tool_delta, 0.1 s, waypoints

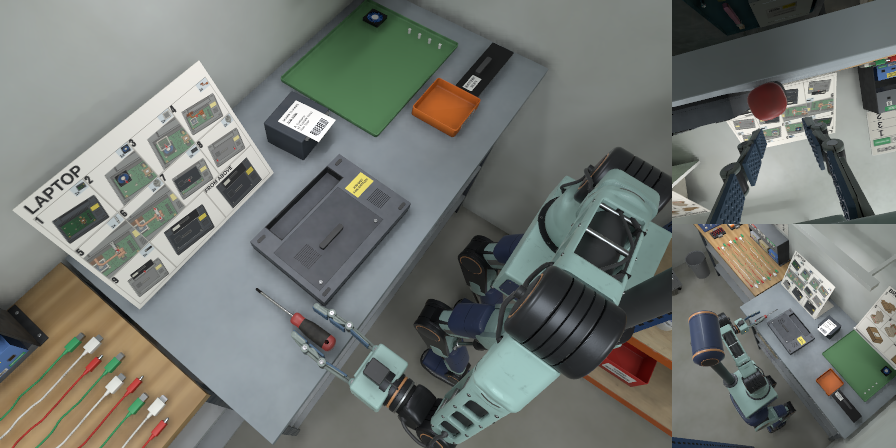R -41 817 193, -79 8 61, -61 3 -79, 52. Base. Camera 884, 0 89 45, 100 0 0

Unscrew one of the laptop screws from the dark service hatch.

R502501500499499503500 B500499500
